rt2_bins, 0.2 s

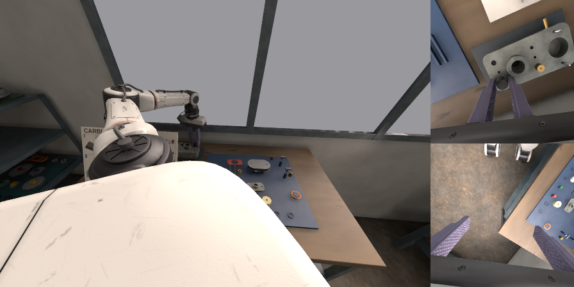R 441 5 423, 0 0 -100, 0 100 0, 128. L 216 725 86, 0 0 -100, -77 64 0, 26. Base. Head 70 38. Camera 100 81 585, 27 74 -61, 94 -34 0

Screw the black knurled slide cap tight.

0 128 128 128 128 128 128 0 128 128 128 128 128 128 255 128 128 128 128 128
